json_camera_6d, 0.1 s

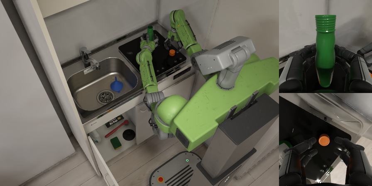R 226 -300 1741, 1 59 81, 89 36 -27, 48, tips 19 -32 147, 18 32 147, -18 32 147, -18 -32 146. L 70 -366 1722, 17 -64 75, 98 14 -11, 37, tips 18 28 146, 18 -25 146, -18 -27 146, -18 30 146. Camera 2004, -1 -59 -81
{"right": {"position": [0.226, -0.300, 1.741], "rotation": [0.447, -0.725, 0.524, 0.895, 0.356, -0.270], "gripper": 0.048, "thumb": [0.019, -0.032, 0.147], "index": [0.018, 0.032, 0.147], "middle": [-0.018, 0.032, 0.147], "ring": [-0.018, -0.032, 0.146]}, "left": {"position": [0.070, -0.366, 1.722], "rotation": [0.034, -0.752, -0.658, 0.984, 0.139, -0.108], "gripper": 0.037, "thumb": [0.018, 0.028, 0.146], "index": [0.018, -0.025, 0.146], "middle": [-0.018, -0.027, 0.146], "ring": [-0.018, 0.030, 0.146]}}

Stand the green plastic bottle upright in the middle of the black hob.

{"right": {"position": [0.226, -0.301, 1.741], "rotation": [0.450, -0.722, 0.525, 0.893, 0.359, -0.271], "gripper": 0.048, "thumb": [0.019, -0.032, 0.147], "index": [0.018, 0.032, 0.147], "middle": [-0.018, 0.032, 0.147], "ring": [-0.018, -0.032, 0.147]}, "left": {"position": [0.071, -0.366, 1.721], "rotation": [0.034, -0.752, -0.658, 0.984, 0.139, -0.107], "gripper": 0.022, "thumb": [0.019, -0.003, 0.133], "index": [0.019, 0.013, 0.128], "middle": [-0.017, 0.013, 0.128], "ring": [-0.017, -0.009, 0.128]}}
